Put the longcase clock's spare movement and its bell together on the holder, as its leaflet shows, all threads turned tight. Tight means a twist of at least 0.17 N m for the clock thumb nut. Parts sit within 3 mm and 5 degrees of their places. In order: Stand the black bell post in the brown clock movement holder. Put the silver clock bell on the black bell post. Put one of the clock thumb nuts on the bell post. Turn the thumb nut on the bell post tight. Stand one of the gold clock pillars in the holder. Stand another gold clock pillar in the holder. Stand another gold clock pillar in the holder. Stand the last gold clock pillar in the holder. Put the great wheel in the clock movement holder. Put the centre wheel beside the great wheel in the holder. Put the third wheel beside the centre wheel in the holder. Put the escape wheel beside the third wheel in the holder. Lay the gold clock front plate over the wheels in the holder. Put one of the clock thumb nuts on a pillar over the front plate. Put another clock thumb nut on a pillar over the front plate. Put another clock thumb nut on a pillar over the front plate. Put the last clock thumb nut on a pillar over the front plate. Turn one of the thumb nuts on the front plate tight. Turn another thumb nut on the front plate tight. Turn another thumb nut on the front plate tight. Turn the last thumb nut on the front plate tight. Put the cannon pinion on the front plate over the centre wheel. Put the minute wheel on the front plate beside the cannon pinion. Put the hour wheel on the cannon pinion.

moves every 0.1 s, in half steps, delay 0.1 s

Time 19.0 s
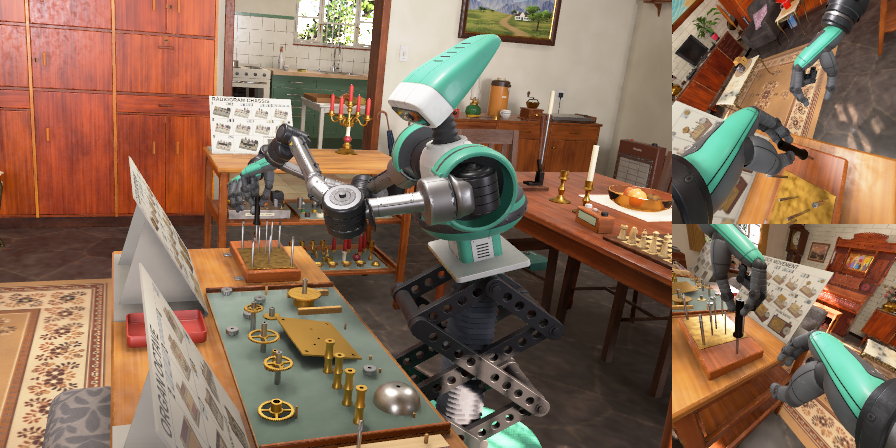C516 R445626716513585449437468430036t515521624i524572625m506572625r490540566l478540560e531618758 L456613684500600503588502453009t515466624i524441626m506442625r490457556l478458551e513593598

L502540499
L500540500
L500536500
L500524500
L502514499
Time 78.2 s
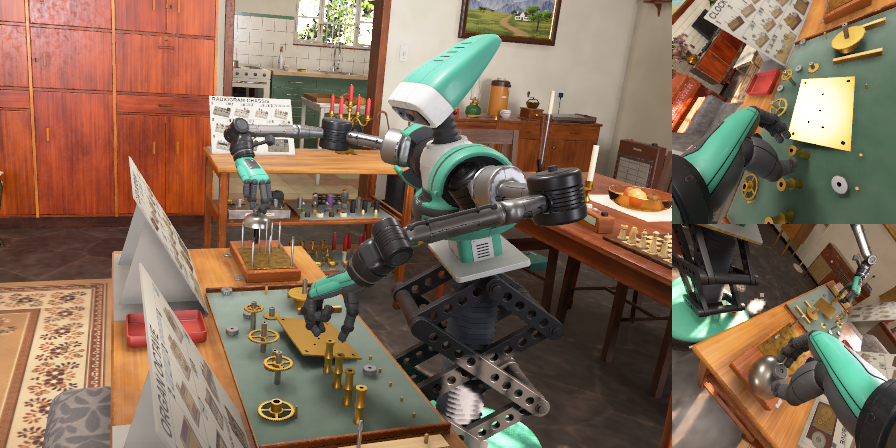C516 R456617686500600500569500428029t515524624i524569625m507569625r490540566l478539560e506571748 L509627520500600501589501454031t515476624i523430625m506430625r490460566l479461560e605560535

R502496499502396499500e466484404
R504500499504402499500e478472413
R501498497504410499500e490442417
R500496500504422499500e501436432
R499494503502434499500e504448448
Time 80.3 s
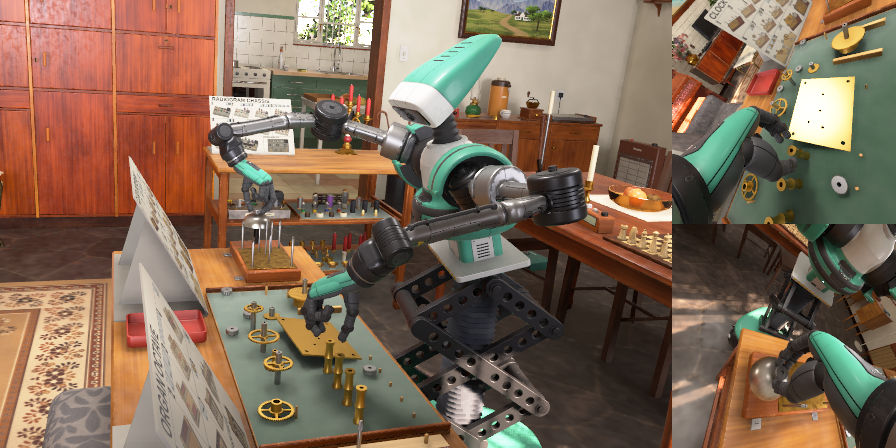C516 R456617686501600501597499474018t515530624i524562625m506564625r490540565l479539559e501558731 L509627520500600501589501454031t515476624i523430625m506430625r490460566l479461560e604560535

R500500500500608500500t501516495i498491497m500490496r500500497l501500497e535518606
R499500503499608503500r500500497
R499498503499608503500l500500498
R499498503499606503500m499491497r500500497l500500498e560486588
R497500503499606503500
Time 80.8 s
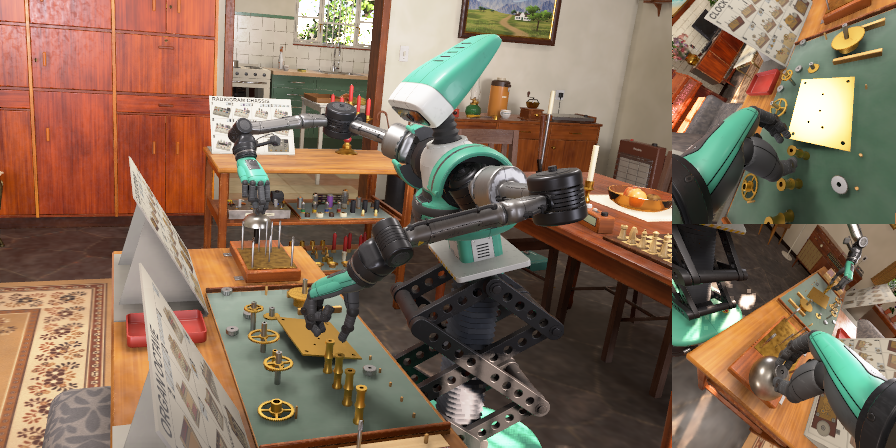C516 R457617685502600502534501406017t515531624i524562625m506563625r490540561l479539555e512559756 L509627520500600501589501454031t515476624i523430625m506430625r490460566l479461560e605561535

R497500503499606503500r500501497l500501498e561468558
R497500503499600503500
R497498503501594504500
R495500504501586504500r500501499l500501498
R496500506501580502500
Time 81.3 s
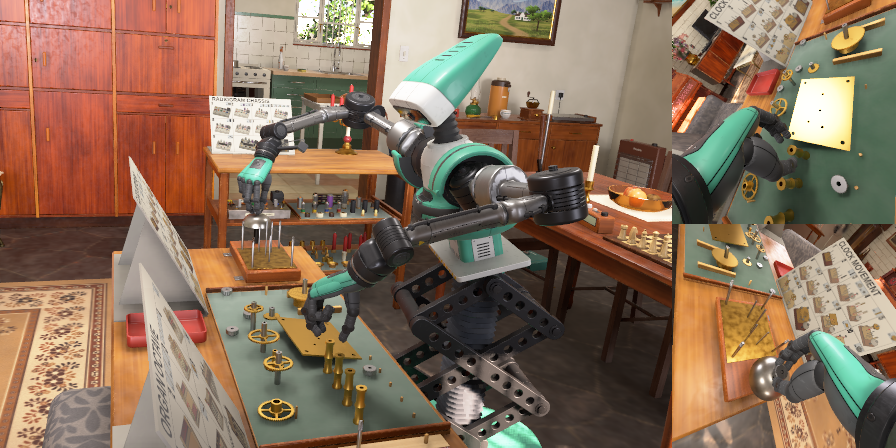C516 R457617685502600501455502411017t516531624i524562625m506563625r490540557l479540553e523552765 L509627520500600501589501454031t515476624i523430625m506430625r490460566l479461560e605560535

R497500505501578502500e510472492
R497500505503580501500r499501499l500501500e496498495
R497500505503586501500e480518492
R497500503503592501500e464526480
R497500503503600501500
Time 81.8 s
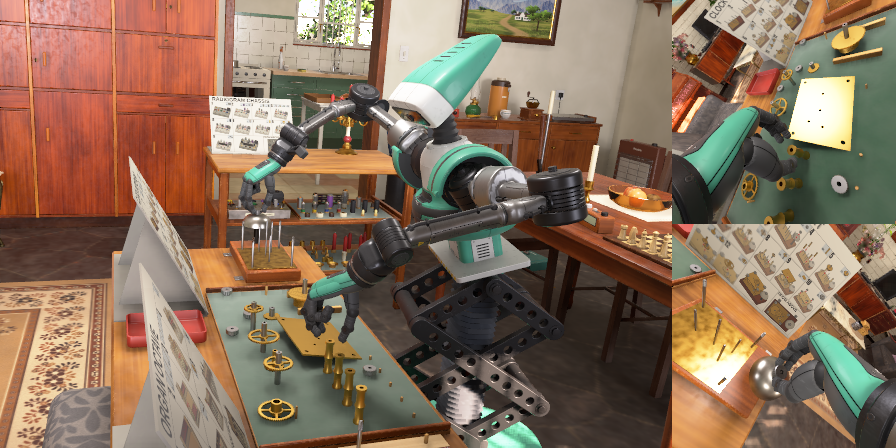C516 R457617685502600500404502471016t516530624i524562625m506562625r490542556l478542551e522549762 L509627520500600501589501454031t515476624i523430625m506430625r490460566l479461560e605561535

R497498505503606501500t498515496r500501500
R497498505503608501500
R497498505503600501500
R499498504502582499500t499517495m500494498
R501498504502556499500
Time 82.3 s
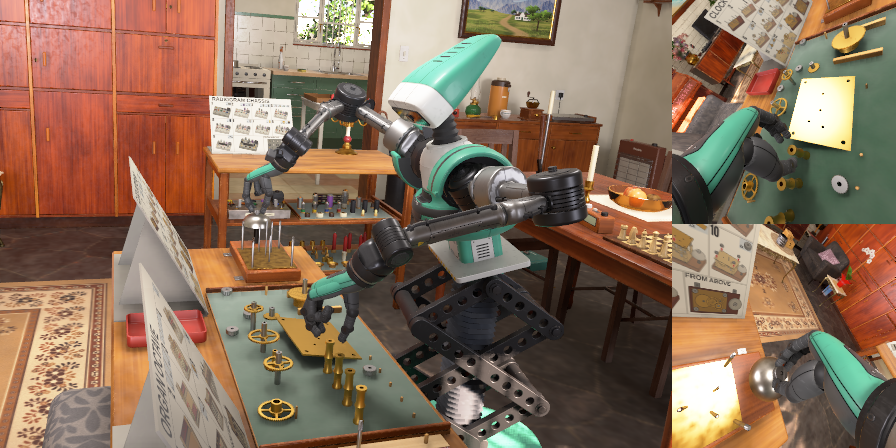C516 R456617685501600500414501551017t514529624i523560625m506561625r490543556l478542551e512546748 L509627520500600501589501454031t515476624i523430625m506430625r490460566l479461560e605561535

Rt502518494i499494498m500494497
R502498506502508499500
hold
hold
Rt501510498i499497499m500496499
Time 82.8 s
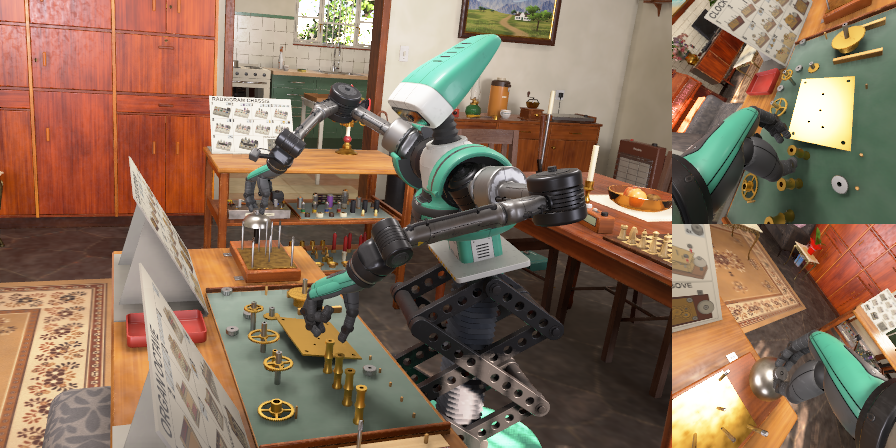C516 R456617685501600500429501571017t513529624i524560625m506562625r490543556l478542551e509546742 L509627520500600501589501454031t515476624i523430625m506430625r490460566l479461560e605561535

Rt500501500i500499500m500499500
R502498506502498499500t500499500i500501500m500501500e503490497
R501498504502494499500t500499500i500502500m500502500e504492501
R501500502502478499500t500499500i500502500m500503500e509496516
R501502502499456498500t500499500i500502500m500503500
R501498502499428498500t500496500i500506500m500505500r500498502l500499501
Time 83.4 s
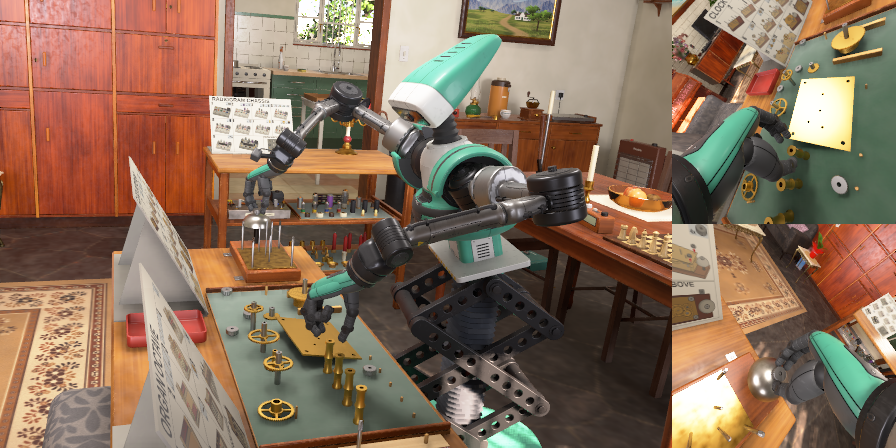C516 R456617686501600501425500566022t513526625i524562625m506564626r490543556l478542551e510545743 L509627520500600501589501454031t515476624i523430625m506430625r490460566l479461560e604561535

R501500502499408498500t501497500i500506500r500499504l501498505e543516579
R503500501500398500500t501499500r500499503l500499503
R502500499498396501500t501501500r500499506l501499505
R500498500497398499500l501499504e545534565
R501500502497400499500r500500504
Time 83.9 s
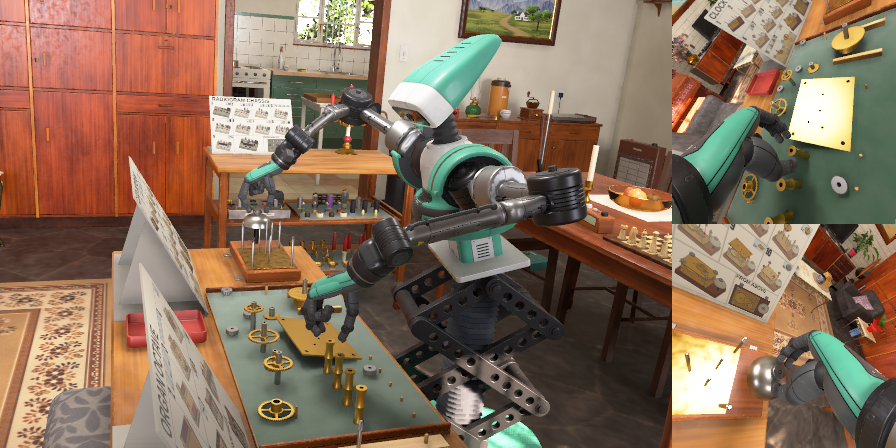C516 R456617685502600501400502494031t514523625i524569625m506569626r490541561l478540555e520551761 L509627520500600501589501454031t515476624i523430625m506430625r490460566l479461560e604561535

R501500502498404501500r500500502
R500500500498408501500r500500502l500500501
R497498499498410501500
R499498498497408499500e480556496
R500500500497412499500
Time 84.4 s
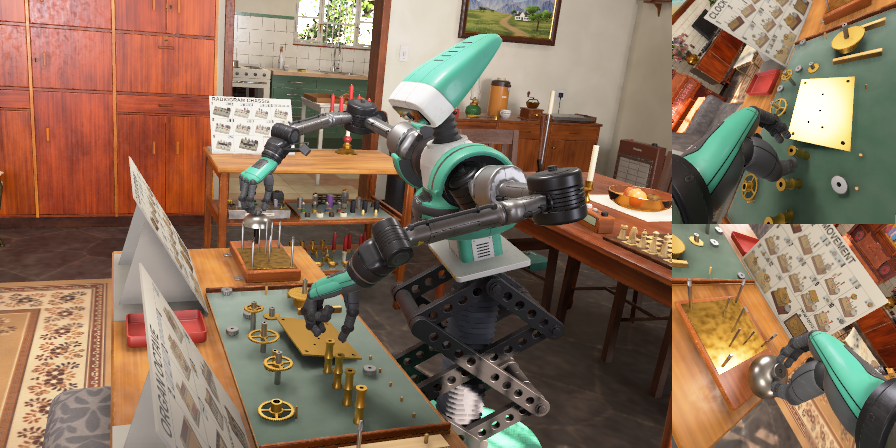C516 R456617686501600502439502421030t514524625i524569625m506569626r490540566l479539559e524559768 L509627520500600501589501454031t515476624i523430625m506430625r490460566l479461560e604560535

R500502500497426497500
R499496498497448499500
R503498497497474499500
hold
R500500500
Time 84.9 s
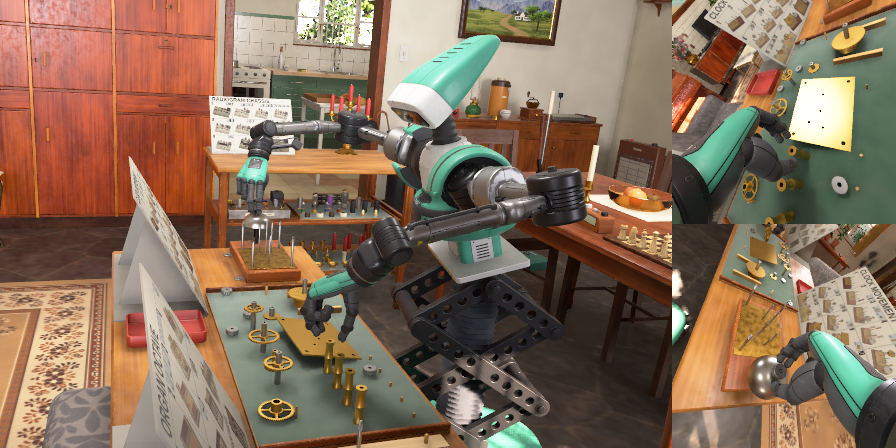C516 R456617685501600501490501401030t514524625i524569625m506569626r490540566l478539559e518567764 L509627520500600501589501454031t515476624i523430625m506430625r490460566l479461560e605561535

hold
Rt501506500i500495500m500494500
R500502500
R499502503t500506500i500495500m500494500
Rt500505500m500494500
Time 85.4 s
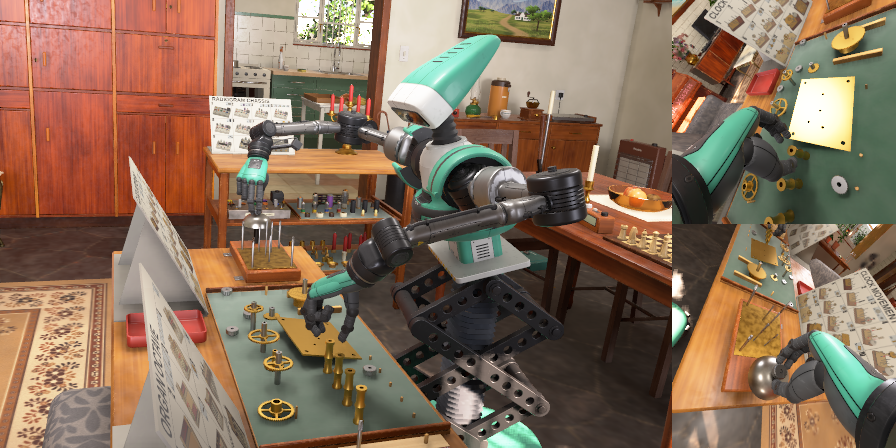C516 R456617685502600500490501401022t515528625i524565625m506565626r490540566l478539559e518567764 L509627520500600501589501454031t515476624i523430625m506430625r490460566l479461560e605561535

Rt500501500i499499500m500499500
Rt500505498i499496499m500497498r500500499
Rt501510497i499494498m500495497r500500497l500500498
Rt502518494i498489497m500490496
Rt503529488i497484494m499485493r500500497l501500497
R500500500500508500500t504534484i497481493m499482491r500500497
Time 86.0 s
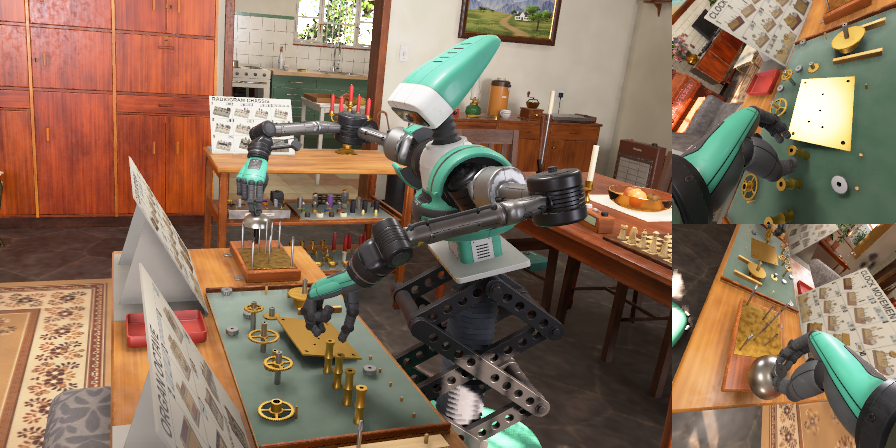C516 R456617686502600500490501401016t515532624i524564625m506562625r490540563l478539557e518567764 L509627520500600501589501454031t515476624i523430625m506430625r490460566l479461560e605561535

R502500499500524500500t504534484i497481493l501501498e514490512
R502498499500536500500t504532485m500483492r500500497l501501498
R504498499500542500500t504529488i497483494m499485493l500501498
R504500499500542500500t505525490i497486495m499486494r500501497l500500498
R504498499500542500500t506527489r500501497l500500498
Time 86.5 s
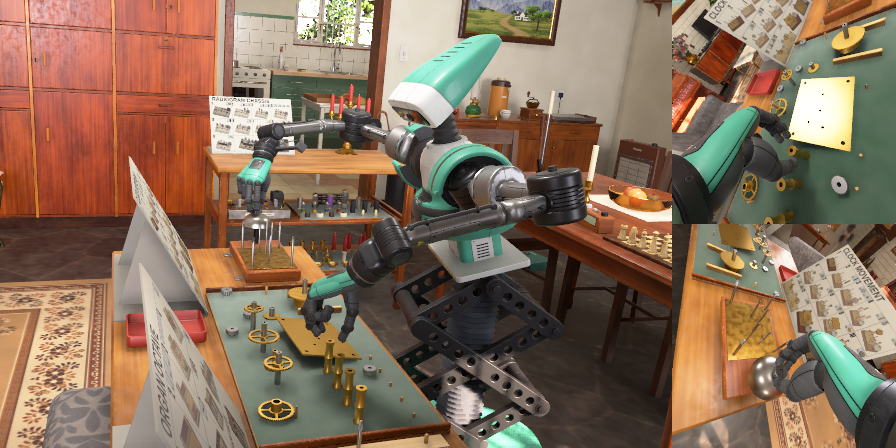C516 R457618685502600500464501407015t513532624i524563625m506562625r490540559l479541554e521565767 L509627520500600501589501454031t515476624i523430625m506430625r490460566l479461560e604561535

R504498499500542500500t508530487i497484495m500484493l500501498
R503498497500542500500t509533485i497482494m499482492r500501498e510482505
R503500497502542499500t510535484i497481493m499481491l500501499
R503498495502540499500t511535483r500501499
R503498495501542502500m500483491r499502499
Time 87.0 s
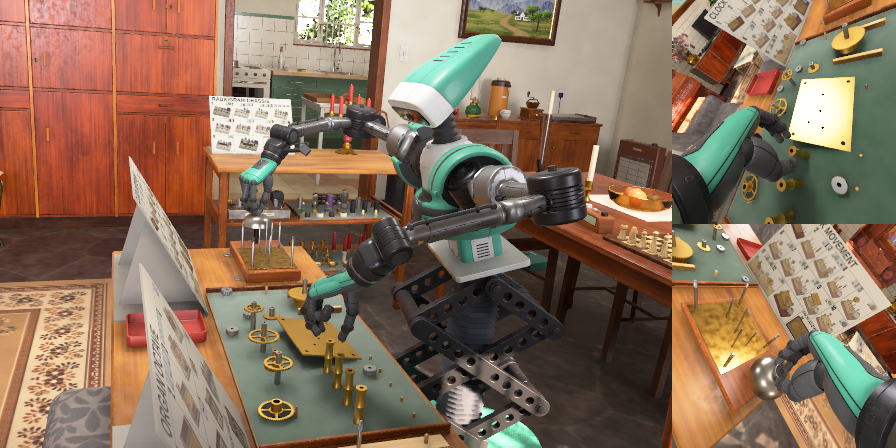C516 R457618685502600500432501426014t511533624i526562625m505561625r490542556l478542551e524562769 L509626520500600501589501454031t515476624i523430625m506430625r490460566l479461560e604560535

R502498493501542502500
R502498493502542499500
R502498493502542499500t514535483
R500498494500534500500
R500498494500518500500
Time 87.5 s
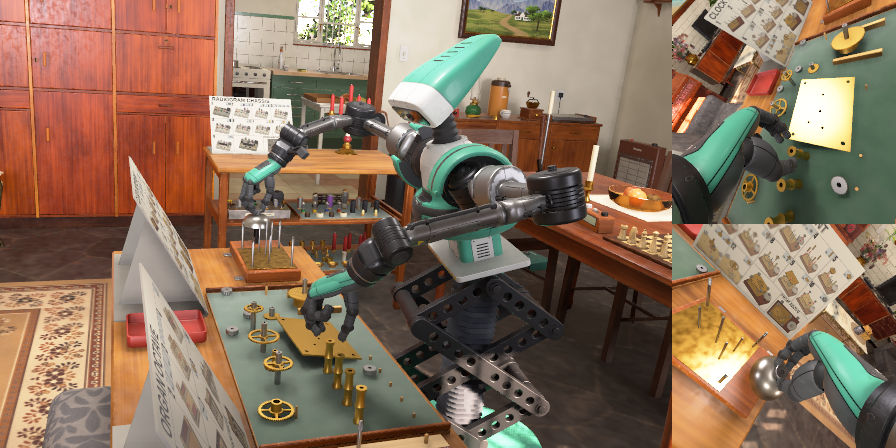C516 R457618685501600500410501456013t509533623i526560625m504561625r489543556l478542551e523560768 L509627520500600501589501454031t515476624i523430625m506430625r490460566l479461560e604560535

Rt516535483
hold
Rt517536482i495483492
Rt511521493i497490496m501491496
Rt501502500i500499500m500499500
R502498493t500499500i500501500m500501500
Rt501499500i500502500m499501500
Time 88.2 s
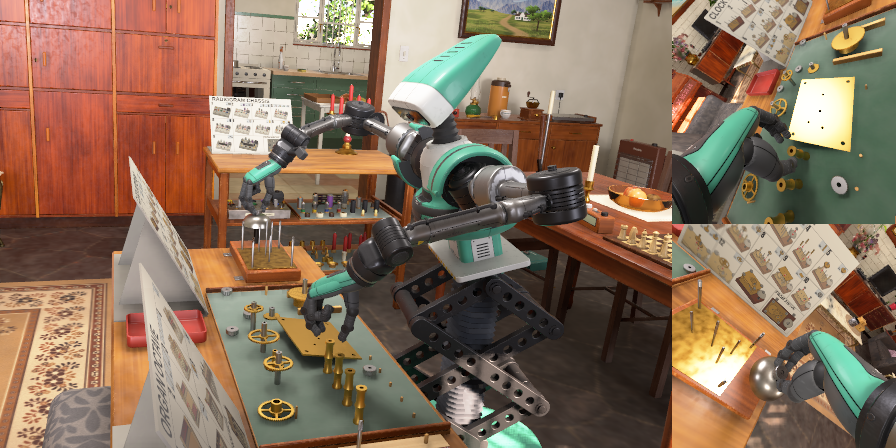C516 R457617685501600500408501460016t507530624i526561625m504562625r489543556l478542551e523560767 L509627520500600501589501454031t515476624i523430625m506430625r490460566l479461560e605560535

R501500496500490500500t502499500i500503500m500502500
R501498497500470500500i500503500m500502499e504502505
R500498500500448500500t505494500i500507501m501508500r500499502l500499501
R499498503500428500500t507495500i499506500m502508500r500498506l500500503
R499502503500416500500t508496500m502504500r500499504l500499504
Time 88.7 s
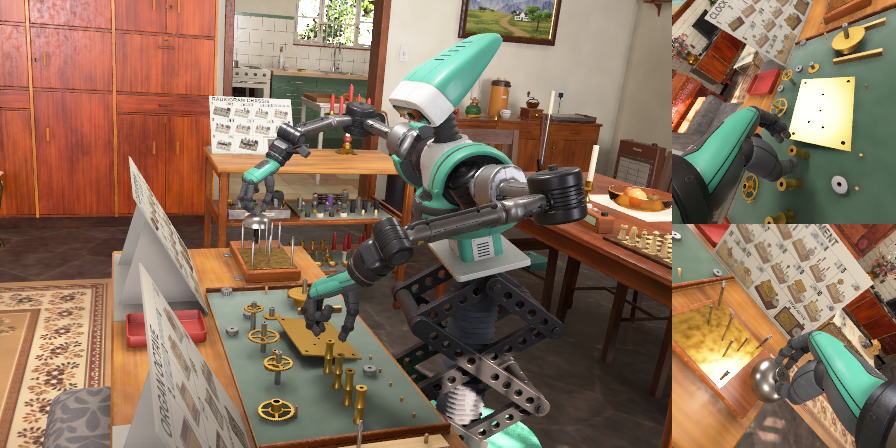C516 R457617684501600501422502437028t510525624i526567625m504568625r490542557l478541552e523560768 L509627520500600501589501454031t515476624i523430625m506430625r490460566l479461560e605560535

R497500503498412501500t504500500i498501500m501499500r501497504l501497504
R499500503497414499500t501501500r501498504l501498505e475516481
R501498502497428499500
R500496500498446501500r500500502
R500498500500470500500r500500502l500500501
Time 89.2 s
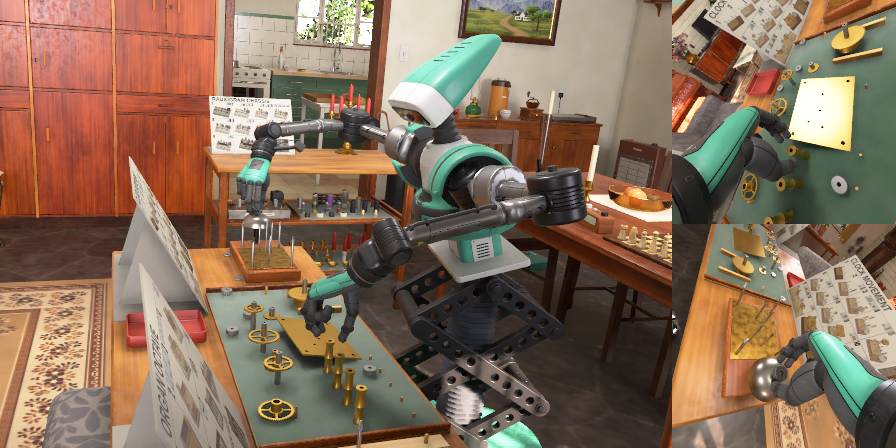C516 R456617685501600500485500401030t515524624i524569625m506569625r491539564l479539559e518566764 L509627520500600501589501454031t515476624i523430625m506430625r490460566l479461560e605560535

hold
Rr499501501
hold
R501500502t500503500i500496500m501497500
R499500504t500504500i500495500m501496500
R498500507500502500500i500495500m500496500
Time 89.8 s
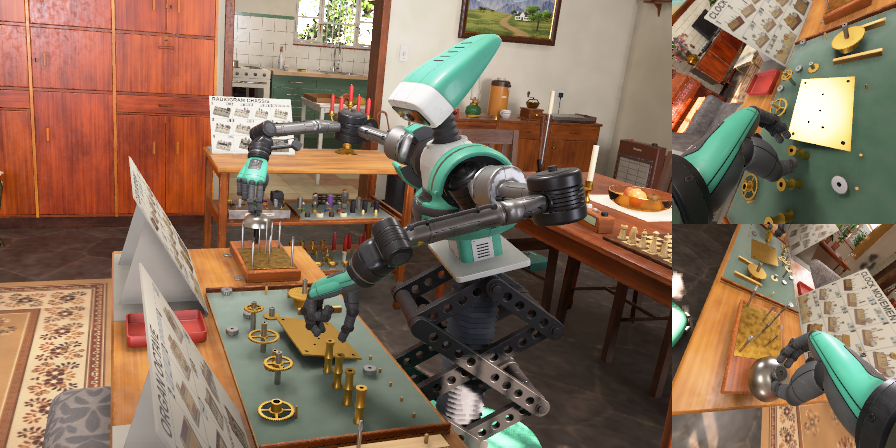C516 R456617685502600500490500401025t515526624i524566625m507567625r490540566l478539559e518566764 L509627520500600501589501454031t515476624i523430625m506430625r490460566l479461560e605560535

Rt500503500i500495500m500495500
Rt500503500i500499500m500495500
Rt500503500m500498500
Rt500504501m500501500
Rt500505499i499494499m500496499
Rt501517494i498488497m499489496r500500498l501501498
R500500500500504500500t503526489i498483494m499484493r500500497
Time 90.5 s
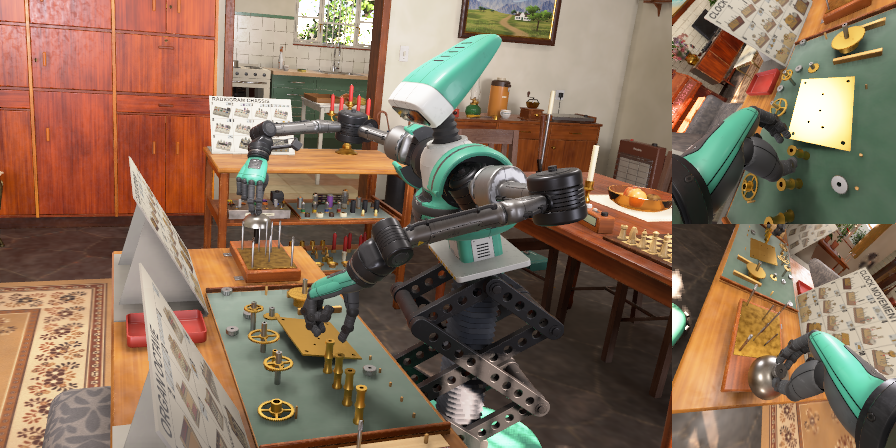C516 R456617686502600500489500401018t515531625i524565626m507563626r490540566l478539559e518566764 L509627520500600501589501454031t515476624i523430625m506430625r490460566l479461560e605560535

R503500501500520500500t503526489l501500497
R503500501500534500500t502523491i498486495m500488494r500500497l501500498
R504500501500540500500t503524490r500500497l500500498
R504500501500542500500t505528489i496485495m499485493l500500498
R504500499500542500500t507531486i496484493m498482491r500501497l500500498e516482511
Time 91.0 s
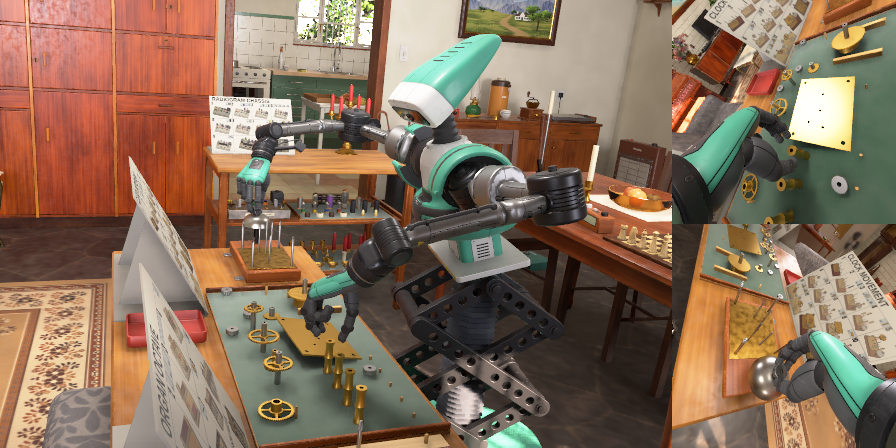C516 R457617685502600500470501405016t512532623i525562625m507563625r490540561l479540556e520565767 L509627520500600501589501454031t515476624i523430625m506430625r490460566l479461560e605560535

R502500499502542499500t510533485i496483493m498480490l500501498
R502498499502544499500r500501497l500501498
R502498499500544500500t513533485m500482492l500501498
R503498497500542500500t514533485i497482493r500501498l500501498
R503498497501542502500
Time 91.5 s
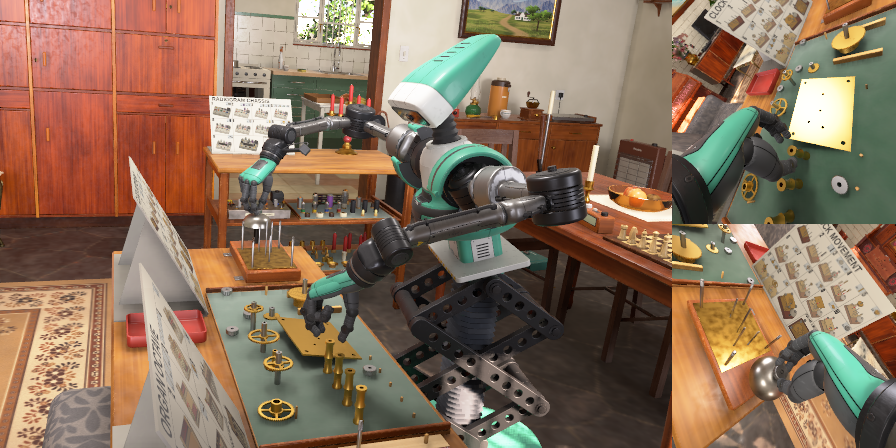C516 R457618685502600500434501425013t508533623i524561625m504560624r490541557l478541552e524561769 L509627520500600501589501454031t515476624i523430625m506430625r490460566l479461560e604561535

R504498494503542501500t516532485m502484492r500501499
R504498492500542500500
R505498490500542500500t518531485i495481492m501486493r500501499
R507498489500536500500e488482483
R509498489502520499500t519531485
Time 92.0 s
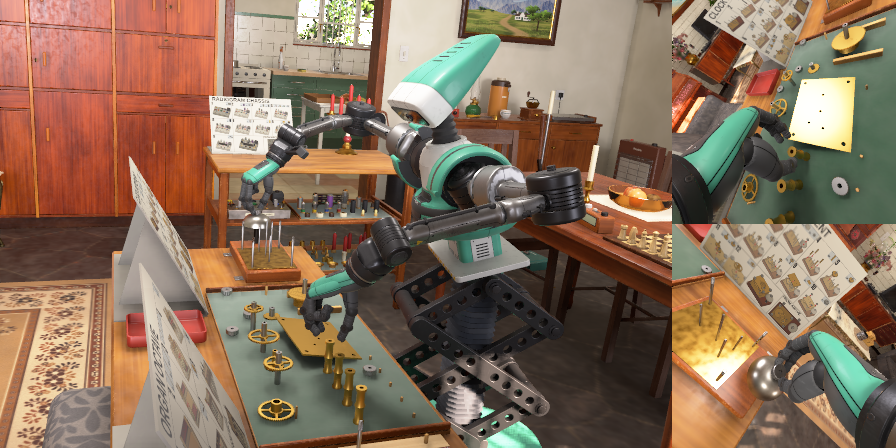C516 R456618686501600500412501452010t507535622i525561625m507558624r490542556l478542551e524560768 L509627520500600501589500454031t515476624i523430625m506430625r490460566l479461560e604561535

Rt521531485
hold
R507496489499500498500t522531484i495480492
Rt523532484
R508498487
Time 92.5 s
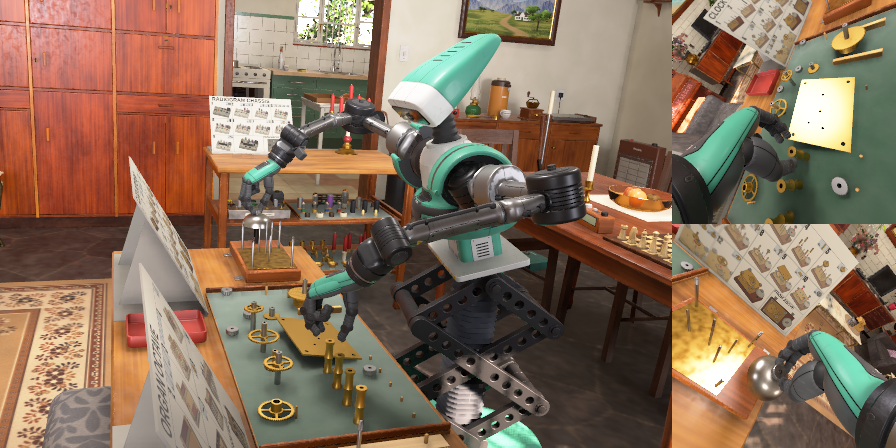C516 R456618686501600500408501460010t506535622i524561625m507558624r490543556l478542551e523558767 L509627520500600501589500454031t515476624i523430625m506430625r490460566l479461560e604560535

hold
hold
L503516497
L503530495
L503532495
L503526497
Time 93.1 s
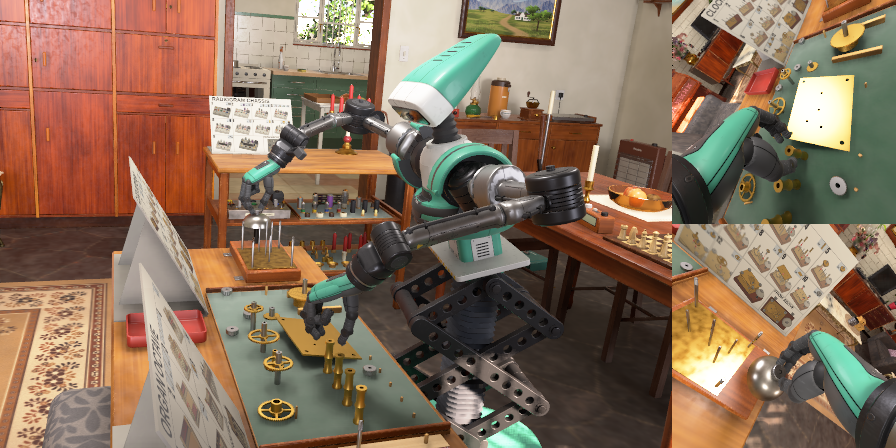C516 R456618686501600500408501460010t507534622i522562625m507558624r490543556l478542551e523558767 L509629520500600501589500454031t515476624i523430625m506430625r490460566l479461560e604561535

L502520499
L501518497
L501512497
hold
hold
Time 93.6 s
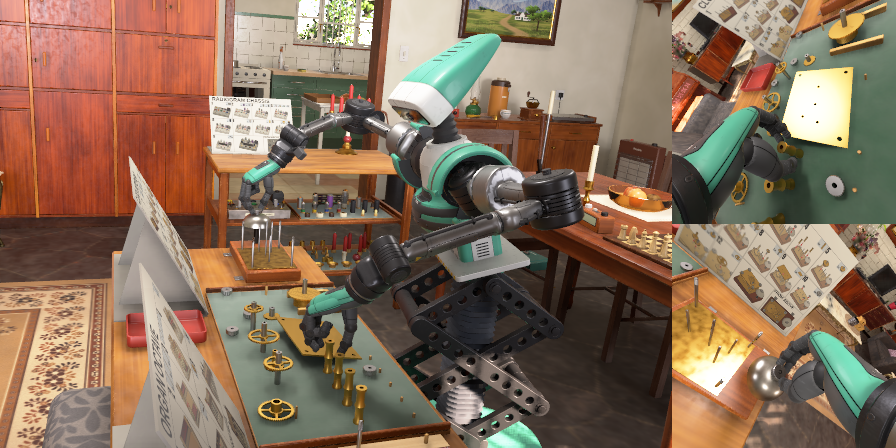C516 R456618686501600500408501460010t506534622i522562625m506558624r490543556l478542551e523558767 L509634520500600501589500454031t515476624i523430625m506430625r490460566l479461560e603562534

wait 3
L503500495
hold
L503500495500500500500
hold
hold
Rt515526490i499484494m499490495 Lt500497500i500502500m500502500
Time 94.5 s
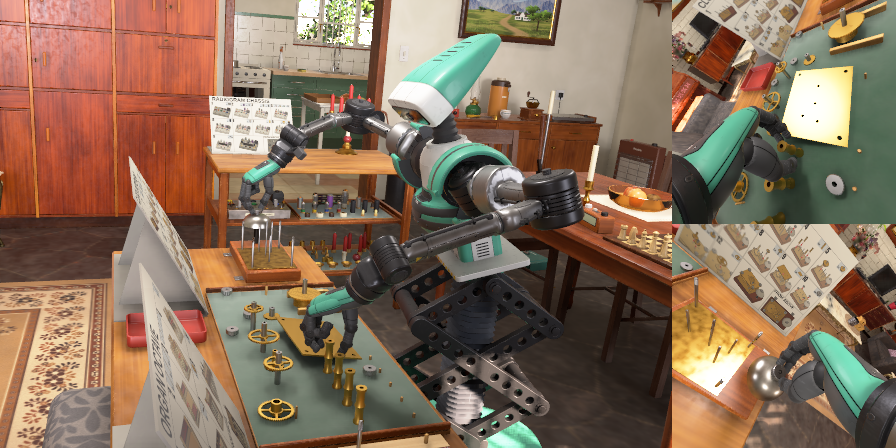C516 R456618686501600500408501460010t506534622i522562625m506558624r490543556l478542551e523558767 L509634520500600501589500454031t515476624i523430625m506430625r490460566l479461560e603562534

Rt507509498i500494498m499497498 Lt500495500i500504500m500505500
Rt500499500i499501500m500501500
Rt501499500i499502500 Lt500495500i500504500m500505500
Rt503499500i499502500m501501500 Lt499496500i500504500m500505500
Rt504499500i500503500m501501500 Lt499496500i500504500m500505500
Rt505495500i500506500m500505499r500499501l500499501 Lt500496500i500504500m500505500
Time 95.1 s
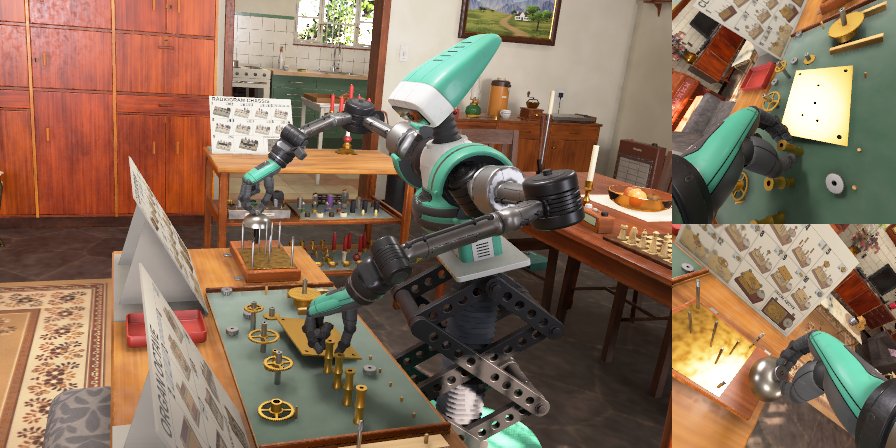C516 R456618685502600500408502460017t504530622i522564625m506562625r490543556l478542551e522558766 L509634519500600501589500454016t515469624i523437625m506438625r490460566l479461560e603562534

R504498494t509490501i501509500m500510500r500499502 Lt500496500i500504500m500505500
Rt511490502i501506500m500511500r500498506l501498505 Lt501500500i500504500m500501500
Rt507494502i501503500m500507501r500499504l501499504 Lt500497499i500501500m500501499
Rt502499501m500501501 Lt501492498i499502499m500503498r500500498l500500498
Ri501500500r500500505l500500502 Lt500491497r500500497l501500497
